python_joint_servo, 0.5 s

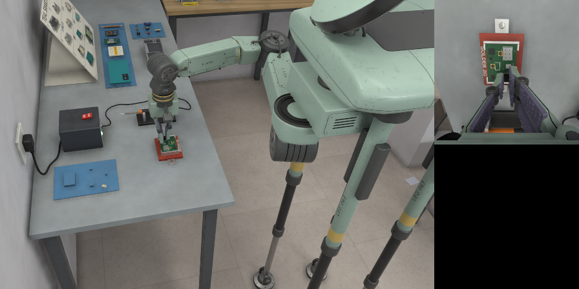R joints 105 99 -82 122 -79 91 -73, 521 -276 44, 1 0 -100, 100 1 1, 8. Torso joints 592. Base. Camera 661 719 921, -23 -70 -67, -97 25 6
arm.servo_j([1.836, 1.729, -1.438, 2.132, -1.373, 1.592, -1.274])
arm.gripper.move(0.008)
torso.move(0.592)
base.move(0.000, 0.000, 0.000)

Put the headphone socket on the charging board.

arm.servo_j([1.833, 1.716, -1.465, 2.133, -1.393, 1.580, -1.273])
arm.gripper.move(0.000)
torso.move(0.591)
